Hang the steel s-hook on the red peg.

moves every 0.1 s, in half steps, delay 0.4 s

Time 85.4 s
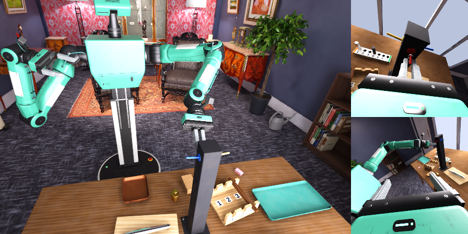C531 R383565457598522499492529405110e309642473 L527609376508549413404480480011e554552507

hold
hold
hold
L499498501500500500515
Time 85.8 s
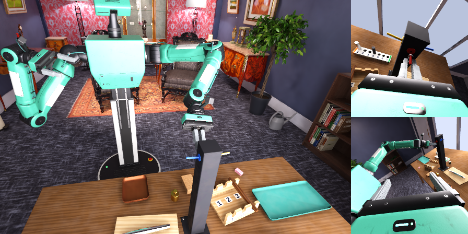C531 R383565457598522499492529405110e309642473 L527609376508549413404480480011e554552507

L497498506e496494496
L497496511
L496494524
L493494535
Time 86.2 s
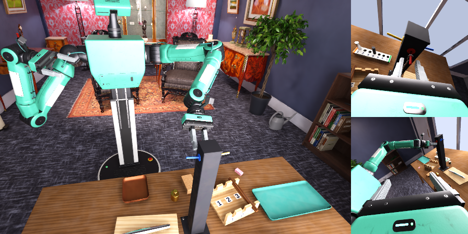C531 R383565457598522499492529405110e309642473 L527609376508549413404480480041e554552507

L490494552
L488494567
L488492575
L485492578e524498549
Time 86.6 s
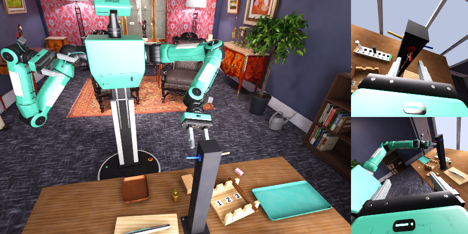C531 R383565457598522499492529405110e309642473 L526609379508549413404480480046e554551508

L485492572
L486494562
L490496547
L493496533
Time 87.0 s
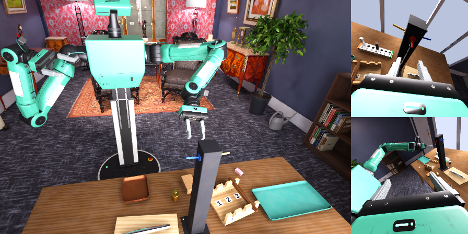C531 R383565457598522499492529405110e309642473 L524607393508549413404480479046e560552517

L496496518
L497498509
hold
hold
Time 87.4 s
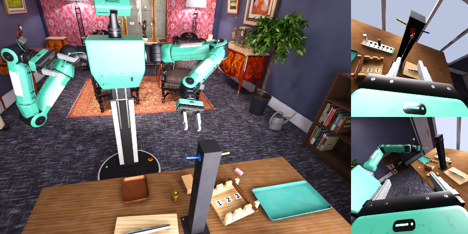C531 R383565457598522499492529405110e309642473 L521607404508549413404480480046e564552526

hold
hold
hold
hold
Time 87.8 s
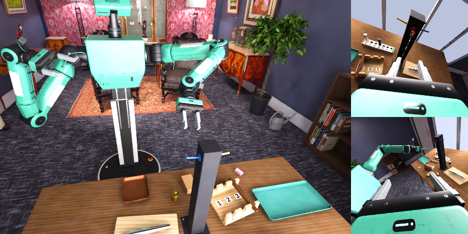C531 R383565457598522499492529405110e309642473 L521607406508549413404480480046e565552528

hold
hold
hold
hold
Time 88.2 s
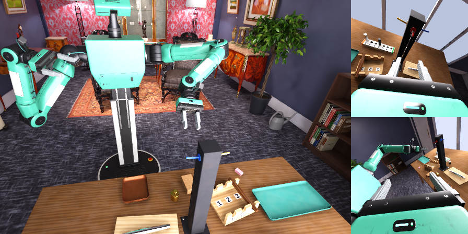C531 R383565457598522499492529405110e309642473 L521607406508549413404480480046e565552528

hold
hold
hold
hold
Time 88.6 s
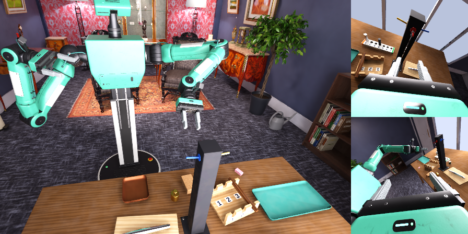C531 R383565457598522499492529405110e309642473 L521607406508549413404480480046e565552528

done
